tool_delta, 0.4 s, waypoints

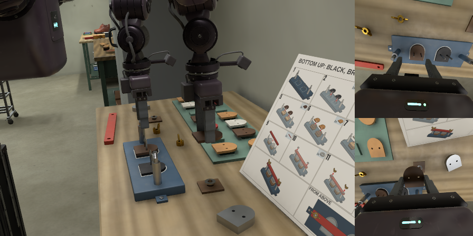R 42 275 725, 0 100 0, 22 0 -98, 53. L -110 288 880, 0 100 0, 22 0 -97, 64. Base. Camera 398, -2 31 95, 100 7 0

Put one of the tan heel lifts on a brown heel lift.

R411449500500499499490 L569355495500500501504 B500500500
